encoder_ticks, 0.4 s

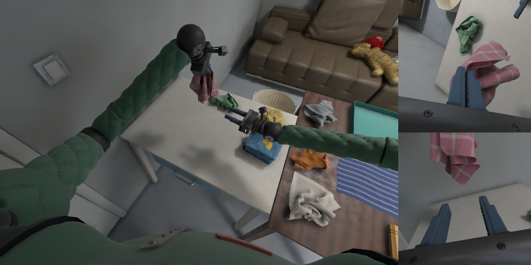R joints 57 53 -95 107 -123 -23 2, 717 -85 982, 46 89 0, 89 -46 0, 44. L joints 44 23 -40 117 36 -97 129, 777 30 1168, 52 -25 -82, -80 19 -56, 2. Torso joints 851. Base. Head 6 53. Camera 138 5 1600, 59 6 -81, 10 -100 0
2692,2647,969,3263,644,1789,2071,44,2552,2315,1589,3374,2463,943,3520,2,851,0,0,2048,2112,2654

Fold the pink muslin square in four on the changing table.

2831,2625,813,3198,491,1677,2274,39,2577,2330,1550,3377,2471,954,3419,0,851,0,0,2048,2112,2654
